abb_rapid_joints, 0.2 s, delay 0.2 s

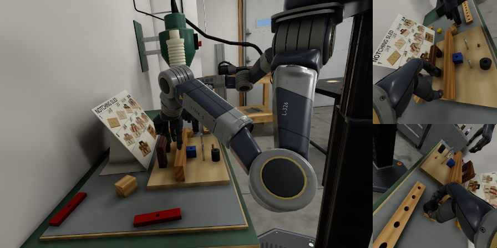R joints 33 60 -62 49 86 -96 -101, 526 -199 51, 0 0 -100, -37 93 0, 24, tips 15 25 125, 24 65 126, 6 64 125, -10 40 65, -22 40 58. L joints 75 48 -73 116 64 -83 -14, 424 219 155, -1 0 -100, -76 65 0, 49, tips 15 -15 124, 24 -79 126, 7 -79 126, -10 -41 66, -21 -40 59. Torso joints 633. Base. Camera 131 722 417, 41 -85 -33, -91 -40 -11
T_ROB_R: MoveAbsJ [32.7,59.8,-62.2,49.1,86.1,-96.0,-101.2], vmax, fine, tool0;
T_ROB_R: g_MoveTo 24.5;
T_ROB_R: Set_thumb [14.9,25.0,124.7];
T_ROB_R: Set_index [23.8,64.6,126.0];
T_ROB_R: Set_middle [6.5,64.3,125.1];
T_ROB_R: Set_ring [-9.7,40.4,64.6];
T_ROB_R: Set_little [-21.5,39.6,58.2];
T_ROB_L: MoveAbsJ [74.9,47.9,-73.2,115.6,63.7,-83.2,-13.8], vmax, fine, tool0;
T_ROB_L: g_MoveTo 49.1;
T_ROB_L: Set_thumb [14.6,-14.6,124.5];
T_ROB_L: Set_index [23.8,-78.6,125.5];
T_ROB_L: Set_middle [6.7,-78.9,125.7];
T_ROB_L: Set_ring [-9.6,-40.7,65.6];
T_ROB_L: Set_little [-21.0,-39.6,59.0];
Set_torso [633.1];
Set_base [0.0,0.0,0.0];

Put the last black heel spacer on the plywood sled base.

T_ROB_R: MoveAbsJ [33.9,61.3,-62.6,54.7,88.1,-98.4,-96.8], vmax, fine, tool0;
T_ROB_R: g_MoveTo 9.5;
T_ROB_R: Set_thumb [15.8,33.3,122.6];
T_ROB_R: Set_index [22.8,58.6,124.0];
T_ROB_R: Set_middle [6.5,61.3,124.1];
T_ROB_R: Set_ring [-9.7,40.4,60.3];
T_ROB_R: Set_little [-20.6,40.6,54.9];
T_ROB_L: MoveAbsJ [74.9,48.0,-73.2,115.7,63.7,-83.3,-13.7], vmax, fine, tool0;
T_ROB_L: g_MoveTo 49.6;
T_ROB_L: Set_thumb [14.6,-15.2,124.5];
T_ROB_L: Set_index [23.7,-78.5,125.6];
T_ROB_L: Set_middle [6.7,-78.7,125.7];
T_ROB_L: Set_ring [-9.7,-40.8,65.2];
T_ROB_L: Set_little [-20.8,-39.5,59.0];
